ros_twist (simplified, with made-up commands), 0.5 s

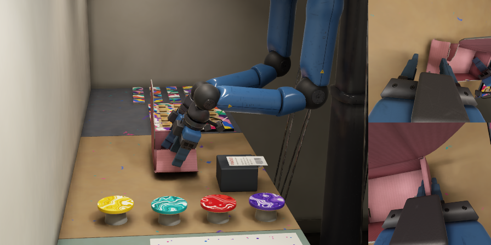R 500 -105 24, 56 -2 -83, -2 -100 0, 13. L 491 191 88, 35 -30 -89, -1 -95 31, 57. Base. Camera 651 1876 717, -10 -95 -30, -99 11 0

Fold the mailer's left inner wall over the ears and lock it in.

right_twist: {linear: {x: 0.000, y: 0.000, z: 0.000}, angular: {x: 0.00, y: 0.00, z: 0.00}}
right_gripper: {position: 0.004}
left_twist: {linear: {x: -0.004, y: -0.125, z: -0.003}, angular: {x: -0.50, y: -0.30, z: 0.15}}
left_gripper: {position: 0.063}
cmd_vel: {linear: {x: 0.000, y: 0.000}, angular: {z: 0.000}}
